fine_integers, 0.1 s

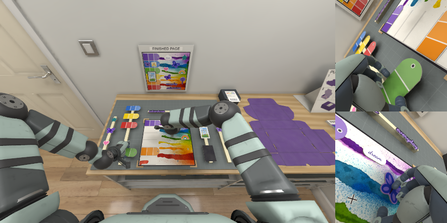R 522 -42 16, -7 3 -100, 90 -43 -7, 23, tips 14 15 91, 14 64 91, 5 36 62, -8 34 55. L 382 221 40, 0 -1 -100, -99 11 -1, 26, tips 14 -13 91, 13 -66 92, 5 -38 53, -9 -36 47. Base. Head 0 50. Camera 131 3 684, 64 0 -76, 0 -100 0
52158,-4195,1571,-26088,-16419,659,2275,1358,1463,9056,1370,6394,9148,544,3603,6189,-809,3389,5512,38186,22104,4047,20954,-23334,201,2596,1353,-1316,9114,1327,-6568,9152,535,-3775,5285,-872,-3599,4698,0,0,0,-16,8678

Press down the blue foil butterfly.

52666,-4862,2642,-25367,-17817,465,2883,1260,1068,9056,1265,6854,9140,545,3605,6205,-808,3382,5464,41463,18533,4099,21317,-22988,192,1073,1365,-2265,8852,1532,-5427,8824,535,-3777,5276,-870,-3610,4682,16,-3,-2,-11,8677
